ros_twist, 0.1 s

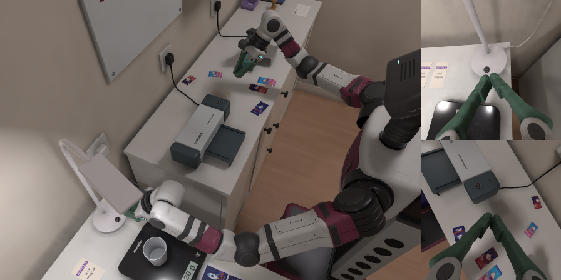R 563 -207 149, 36 41 -84, 74 -67 -1, 0. L 668 391 19, 67 18 -73, 25 -97 0, 0. Camera 278 647 876, 26 -56 -78, -91 -43 0

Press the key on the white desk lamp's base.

right_twist: {linear: {x: 0.000, y: 0.001, z: 0.000}, angular: {x: 0.00, y: 0.00, z: 0.00}}
right_gripper: {position: 0.000}
left_twist: {linear: {x: 0.013, y: 0.001, z: -0.015}, angular: {x: 0.00, y: 0.00, z: 0.00}}
left_gripper: {position: 0.000}
